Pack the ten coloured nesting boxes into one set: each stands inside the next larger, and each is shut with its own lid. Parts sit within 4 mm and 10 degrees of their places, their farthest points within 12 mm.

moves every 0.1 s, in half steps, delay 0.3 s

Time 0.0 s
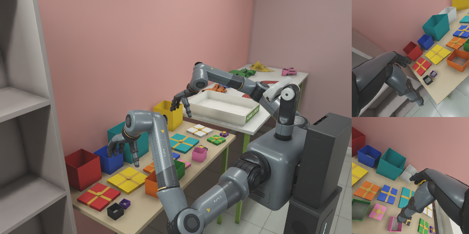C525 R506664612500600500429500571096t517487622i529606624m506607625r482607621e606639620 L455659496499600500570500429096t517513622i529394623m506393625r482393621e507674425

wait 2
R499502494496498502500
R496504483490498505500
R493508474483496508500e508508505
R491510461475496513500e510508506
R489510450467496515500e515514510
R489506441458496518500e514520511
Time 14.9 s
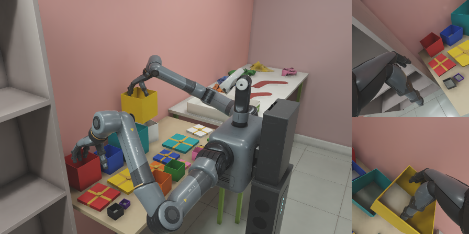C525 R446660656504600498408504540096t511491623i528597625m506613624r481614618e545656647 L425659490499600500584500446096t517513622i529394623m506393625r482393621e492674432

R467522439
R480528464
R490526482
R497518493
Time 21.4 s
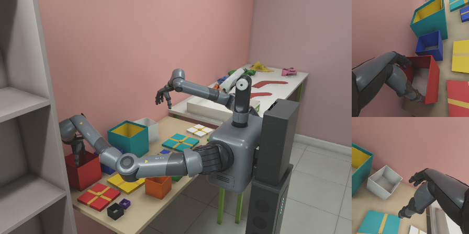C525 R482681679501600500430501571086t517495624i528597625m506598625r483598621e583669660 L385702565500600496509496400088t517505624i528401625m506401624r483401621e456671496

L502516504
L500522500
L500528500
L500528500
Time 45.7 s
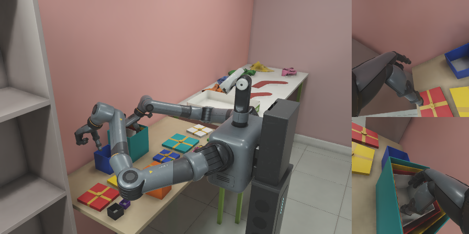C525 R435713634499600500405499468067t517505623i527589625m506589624r484589621e545682644 L402679552500600501594501467071t517513622i529395623m506456575r487460566e461670469

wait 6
R503480502e502484508 L503506518500506500500t500489502i499510502
R508456505 L506516536500512500500
R524434515500504500500 L510524556499520502500t500491501i499508501
R541426525500508500500 L511526568501528503500t500495500i499504500
R556430535500520500500 L513526570502534501500t500497500i500503500
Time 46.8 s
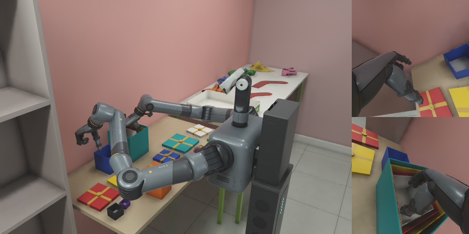C525 R436710634499600500405499468069t517504623i527589625m506590624r484590621e546681644 L402680555500600501593501464063t517507623i528400625m506456575r487460566e461670469

R564444540498530499500 L510524563502534501500t500487501i499512501m500500497r500500498
R564460540498536499500 L510524560502534501500t500497500i500501500m500500499r500500501
R559472537499538497500 L509524557502536501500t500503500m500500501r500500501
R556478535499538497500 L508524555502536501500
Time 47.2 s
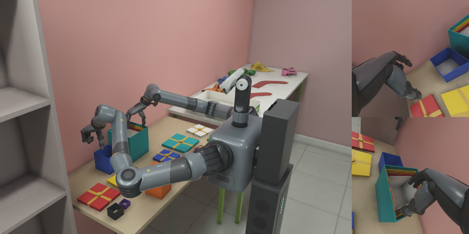C525 R445696640499600500402499478069t517504623i527589625m506590624r484590621e552676650 L404686568499600501583501445052t517500624i528407625m506456575r487460566e459673477

R554482534501536498500 L509524553502534501500m500500501
R553486533500536500500 L508524555502534501500
R551488532498536499500 L510528556502534501500
R550488533498536499500 L511534559502534501500
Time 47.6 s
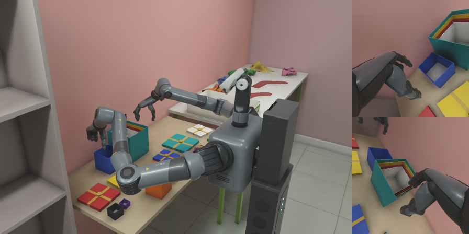C525 R458690648499600500400499506069t517504623i527589625m506590624r484590621e564675656 L406691581499600502566502425051t517500624i528408625m506456575r487460567e458676484

R550488533501536498500 L510540560502534501500
R553488533501536498500 L508544555502530501500
R554488534499536497500e544482509 L507548545502522501500
R558486536498538499500 L505542529502512501500
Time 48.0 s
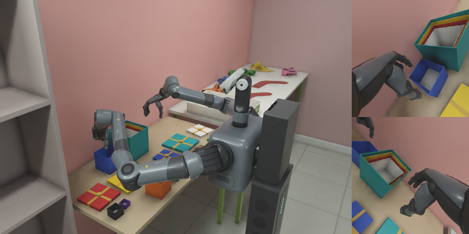C525 R469687655499600500406499533069t517504623i527589625m506590624r484590621e574674658 L408698593499600503545503411052t517501624i528408625m506456575r487460567e458678492

R561484538498536499500 L502532515e502506508
R564484537501532498500 L500518504
R561486538501528498500
R549488531501520498500
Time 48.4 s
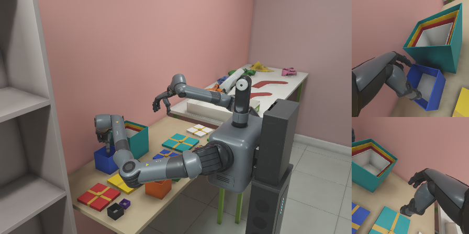C525 R481684663500600500418500558069t517504623i527589625m506590624r484590621e584671660 L410707602499600503532503405052t517501624i528408625m506456575r487460567e458681500

R536492522498512499500
R519496512498506499500
hold
hold
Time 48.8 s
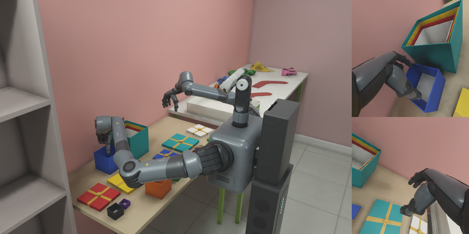C525 R493681670500600500430500571069t517504623i527589625m506590624r484590621e594668660 L410709602499600504532504405052t517501624i528408625m506456575r487460567e458681500

hold
hold
L500506500500502500500
L500512500
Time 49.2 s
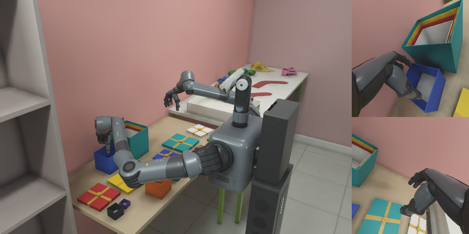C525 R494681671501600499431501572069t517504623i527589625m506590624r484590621e596667660 L410709602499600504532504405052t517501624i528408625m506456575r487460567e458681500

L500514500
L500514500
L500520500
L500526500
L500522500
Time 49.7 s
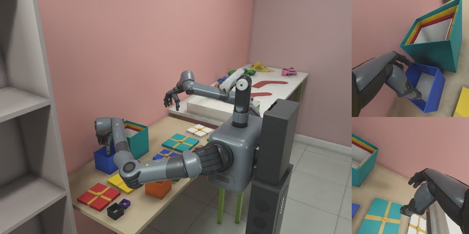C525 R494681671501600499431501572069t517504623i527589625m506590624r484590621e596667660 L410710602499600504531504405052t517501624i528408625m506456575r487460567e459682500

L502514501
L503506499
hold
hold
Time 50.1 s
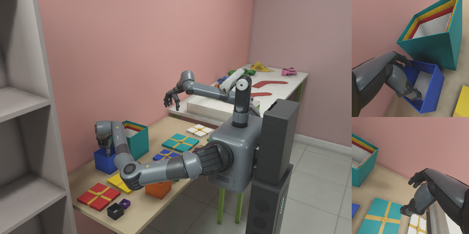C525 R494681671501600499431501572069t517504623i527589625m506590624r484590621e596667660 L409715602499600504532504405052t517501624i528408625m506456575r487460567e459684500

hold
Lt499508499i500498500
Lt498515496i501487497
Lt498519494
Lt498518493i501488496
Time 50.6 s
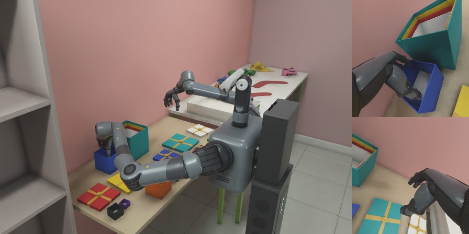C525 R494681671501600499431501572069t517504623i527589625m506590624r484590621e596667660 L410716602499600504531504405053t517501624i528408625m506456575r487460567e459684500

Li501488496
L500500500t498514493i501488496
Lt498515492
Lt498517491
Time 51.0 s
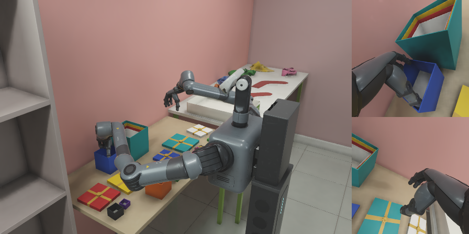C525 R494681671501600499431501572069t517504623i527589625m506590624r484590621e596667660 L410716602499600504531504405072t515516620i529399623m506456575r487460567e459684500

Lt498517490
Li501488496
hold
hold
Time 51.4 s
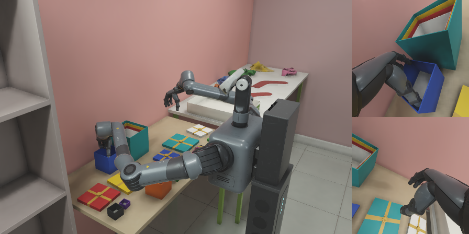C525 R494681671501600499431501572069t517504623i527589625m506590624r484590621e596667660 L410716602499600504532504405072t515516620i529400624m506456575r487460567e459684500

L498494499
L498486499
L500474500
L502468501
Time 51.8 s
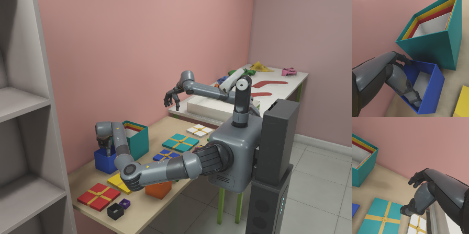C525 R494681671501600499431501572069t517504623i527589625m506590624r484590621e596667660 L410716602499600504531504405072t514517620i528401624m506456575r487460567e459684500

L502476501
hold
hold
hold
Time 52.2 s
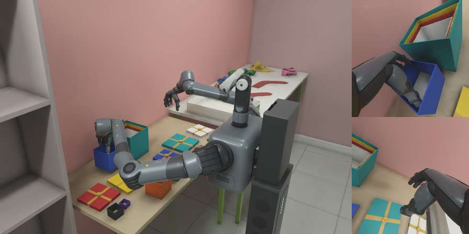C525 R494681671501600499431501572069t517504623i527589625m506590624r484590621e596667660 L410711602499600504531504405072t514518619i528402624m506456575r487460567e459682500

hold
L500478500
L500454500
L500424500
L501406498
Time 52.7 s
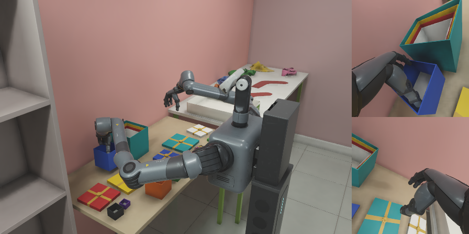C525 R494681671501600499431501572069t517504623i527589625m506590624r484590621e596667660 L410710602499600504531504405072t514518619i528402624m506456575r487460567e459682500

L503394499503500499500
L502390504503498499500
L510394518
L523402535502498501500e499446539
